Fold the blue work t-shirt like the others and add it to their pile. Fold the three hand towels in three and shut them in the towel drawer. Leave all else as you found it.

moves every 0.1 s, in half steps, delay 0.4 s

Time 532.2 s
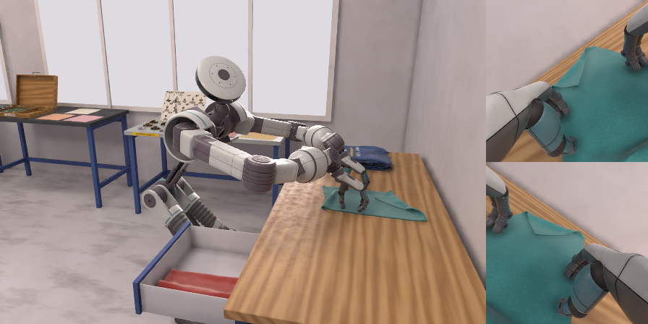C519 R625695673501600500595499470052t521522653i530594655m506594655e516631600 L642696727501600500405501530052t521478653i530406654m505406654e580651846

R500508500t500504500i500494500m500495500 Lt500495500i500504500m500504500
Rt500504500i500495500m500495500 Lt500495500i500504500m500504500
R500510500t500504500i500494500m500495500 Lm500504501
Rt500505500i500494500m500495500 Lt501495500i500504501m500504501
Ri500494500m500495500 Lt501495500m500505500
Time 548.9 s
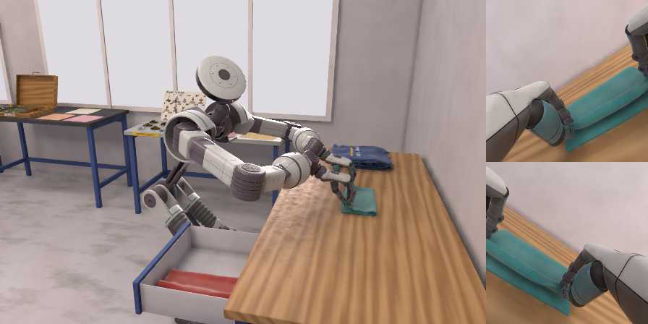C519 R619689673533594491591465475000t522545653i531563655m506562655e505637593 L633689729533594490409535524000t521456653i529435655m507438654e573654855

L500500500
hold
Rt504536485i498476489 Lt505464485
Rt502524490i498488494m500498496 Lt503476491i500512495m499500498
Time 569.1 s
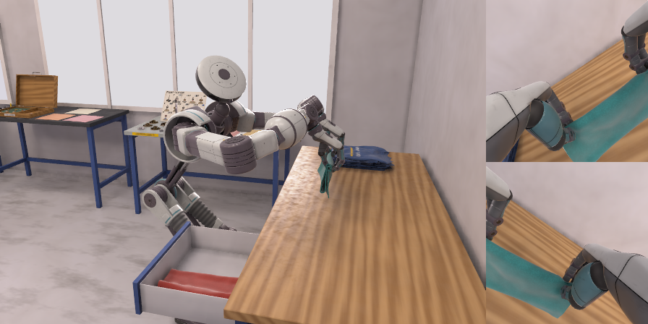C519 R596647669500600500597500474006t524549650i528576654m505575655e497608587 L610647723501600500403501526004t522463653i529440654m509439655e588635838

B500501462
Rt502526489 B500501454
B499501447
B499502441
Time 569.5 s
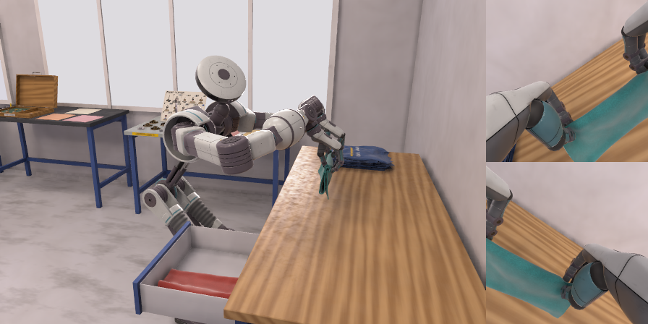C519 R593647663500600500595500470006t524549650i528576654m505575655e488608584 L609647716501600500405501530004t522463653i529439654m509439655e592635830

B500502435
Rm501487494 B500502429
B499502425
B499502422
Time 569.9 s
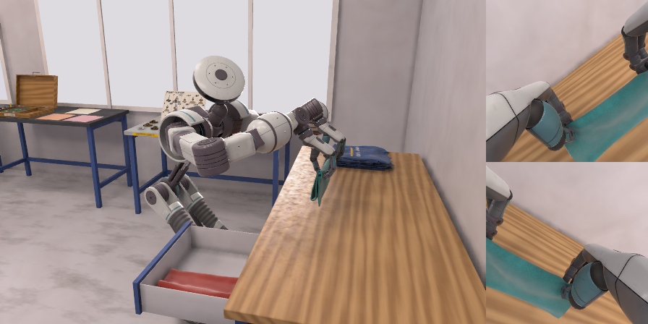C519 R579647641500600500590500457006t523549651i528576654m505575655e462608579 L603647692500600500410500543004t523463653i529439654m509439655e603635805

B500502420
B500502419
B500503420
B499503421
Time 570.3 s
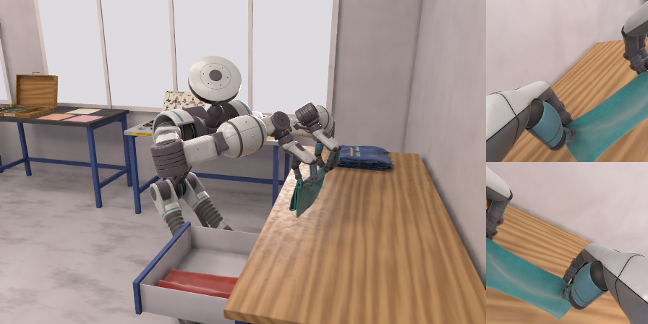C519 R556647617500600500580500440006t522548651i528575654m505575655e434608578 L589647662500600500420500560003t524463653i529439654m509439655e611635778

Rt504527488 B499502424
B500502427
B500502432
B500501437
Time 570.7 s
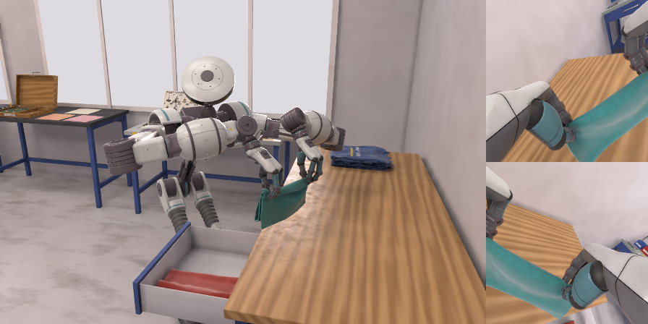C519 R516647591500600500561500421006t522548651i528574654m505575655e383608588 L560647625500600500439500579003t525463654i529439654m508440654e612635725

B500501444
B500501451
B499501458
B499501467
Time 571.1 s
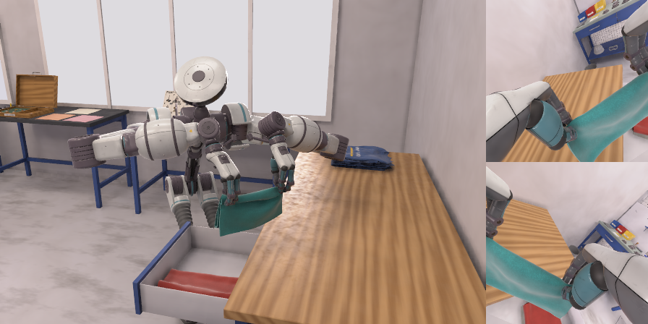C519 R484647580500600500544500410006t521548651i528574654m505575655e358608600 L534647604501600500456500590003t526463654i529439654m508440654e606635697

Rt505528488 B500501476
B500501485
hold
hold
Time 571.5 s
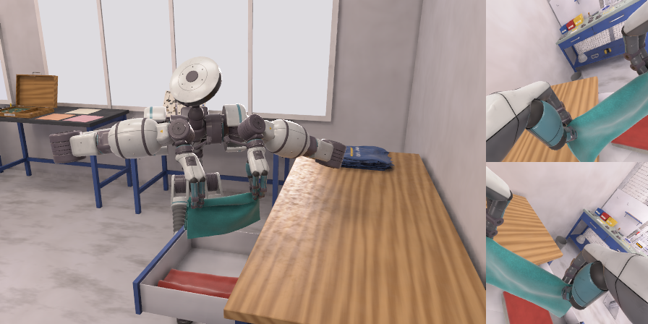C519 R456647575501600500529500404006t520548651i528574654m505575655e333608617 L509647591501600500471500596003t527463654i529439654m508441654e594635669

hold
hold
hold
hold
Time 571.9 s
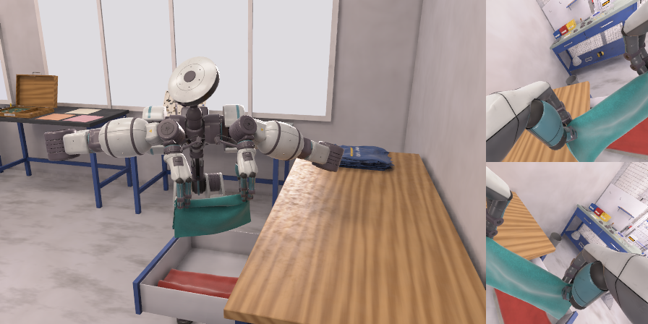C519 R449647574500600500525500403006t520548651i528574654m505575655e330608620 L503647589501600500475501597003t527463654i529439655m508441654e593635665

hold
hold
hold
hold
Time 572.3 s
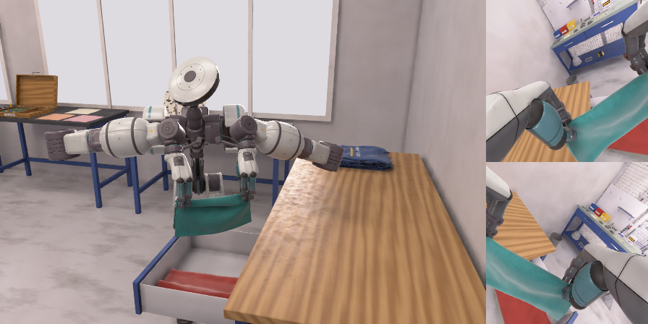C519 R450647575500600500525500403006t520548651i528574654m505575655e330608620 L503647589500600499475501597003t527463654i529439655m508441654e593635665

hold
hold
hold
hold
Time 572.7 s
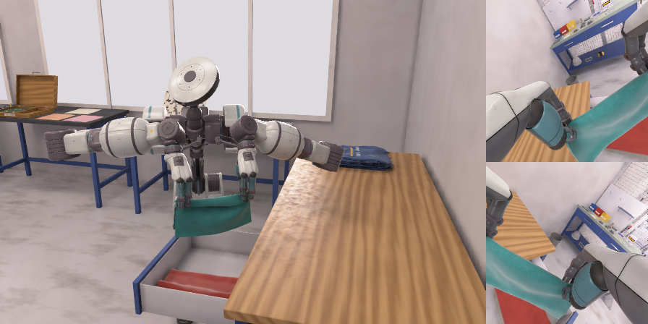C519 R450647575500600500525500403006t520548651i528574654m505575655e330608620 L504647589500600499475501597003t527463654i529439655m508441654e593635665

hold
hold
R496500509500504500500 L498500499500504500500
R492502521500510500500 L496500500498510499500
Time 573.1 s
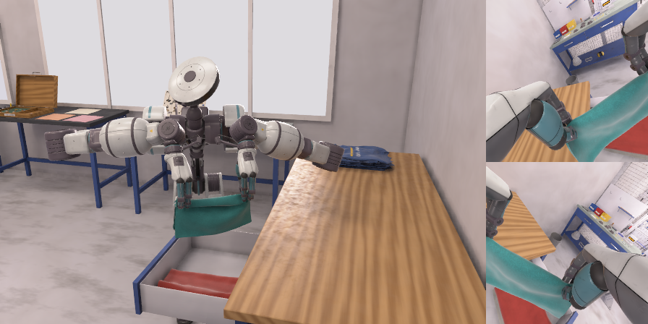C519 R450647575500600500525500403006t520548651i528574654m505575655e330608620 L504647589500600499475501597003t527463654i529439655m508441654e593635665

R490504531500514500500 L491502500496514500500
R486506540500518500500 L489506499496518500500
R482512547499524502500 L487512499494524499500
R482518553501528503500e501492498 L487516500493528501500
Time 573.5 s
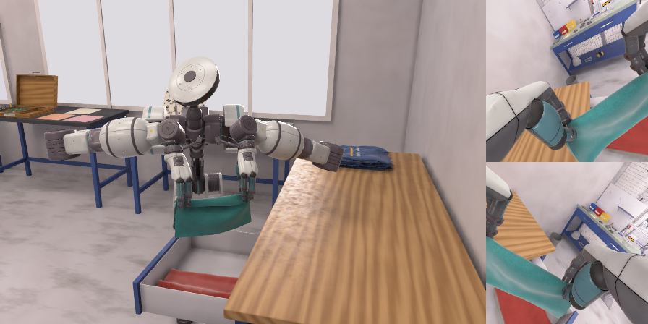C519 R449647576500600500523500403006t520548651i528573654m505575655e329608621 L503647589500600499477501597003t527463654i529439655m508441654e593635666

R484522552501528503500 L488522503493528501500
R486526549501528503500 L488524503493528501500
R489532543502524501500 L486530502493524501500t498463485
R488538539504520502500 L488536503493518501500
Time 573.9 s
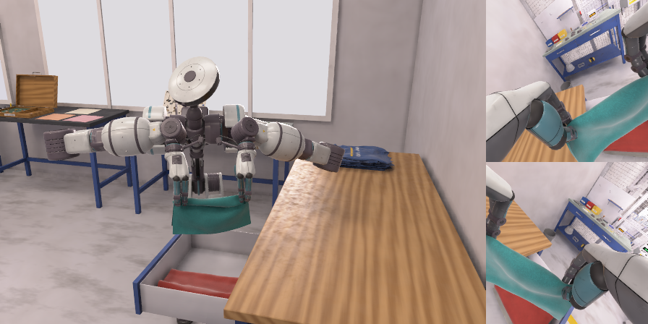C519 R446649585501600500508500400006t520548651i528573654m505575655e329608621 L500649588501600495492505600002t528462654i529438655m508441654e595637669

R488546539504516502500e510514493 L487544505492516503500
R492552536504514502500e509496495 L486552507492514503500
R495556531504514502500e507490494 L490558507493514501500
R495558524504514502500e511504494 L493560506493514501500e512520532
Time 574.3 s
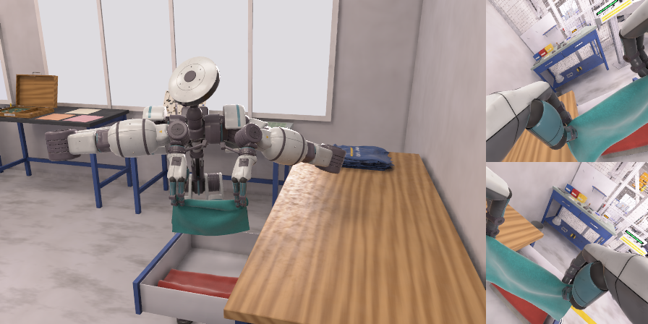C519 R443655595501600500489500401006t519548651i528572653m505575655e330610620 L498655589499600490511510599002t528462654i529438655m508441654e597641674

R496560514504512500500e508524493 L495562502495512502500e510518531
R496560503e504532495 L497560501496508503500e505520527
R496562498503504499500e501534498 L498562499e500522518
R497562496503502499500e496536500 L497562496
